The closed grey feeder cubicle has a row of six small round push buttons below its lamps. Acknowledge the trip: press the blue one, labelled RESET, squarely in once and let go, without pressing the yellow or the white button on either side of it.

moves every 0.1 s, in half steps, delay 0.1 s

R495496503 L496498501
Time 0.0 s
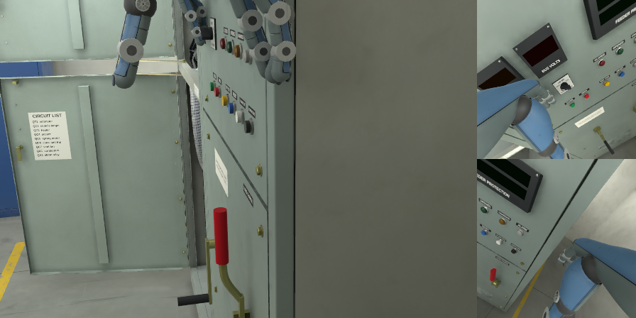C517 R485523416500600500598500518153t526483696i537667699m507668700r478668694e363461344 L452526585500600500402500482154t527517696i537333698m507332700r478331694e321444630

Rt511506502i500505498m500501500
Rt559542501i503524489m500514498r499506498
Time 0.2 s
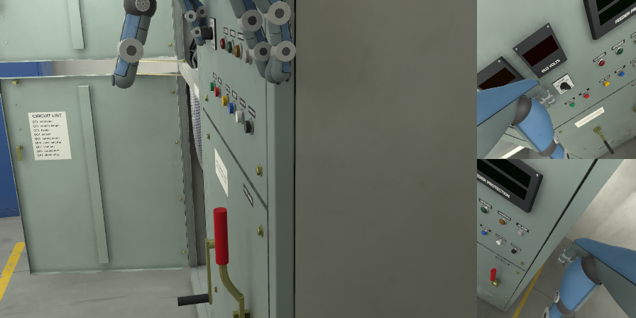C517 R485523416500600500598500518153t527483696i537667698m507668700r478668694e363461344 L452526585500600500402500482154t527517696i537333698m507332699r478331694e321444630

Rt592589479i506545473m500536493r498519493
Rt578627447i509552462m501554481r494546477 Lm500501500
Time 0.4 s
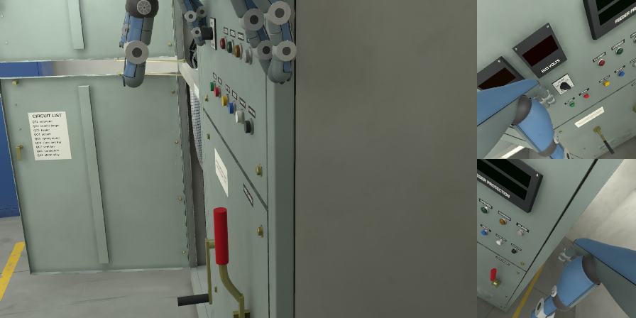C517 R485523416500600500598500518137t590525696i540690688m507686698r477677691e363461344 L452526585500600500402500482154t527517696i537333698m507332699r478331694e321444630

Rt513633427i506535471m501556468r494545474
Rt470594444m501529479r494535473
